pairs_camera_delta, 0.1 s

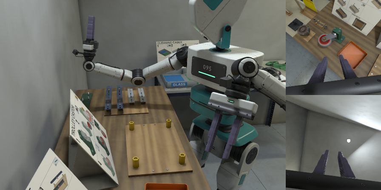R -277 -416 1363, 12 -96 -24, -4 24 -97, 32. L 220 167 743, -31 95 0, -77 -25 59, 43. Base. Camera 728, -2 -91 -41

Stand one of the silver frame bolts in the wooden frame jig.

R: position x=-17 y=+14 z=-7 rotation rx=+13.5 ry=+5.2 rz=+0.2 | base forward=+0 left=+0 turn_left=+0.0
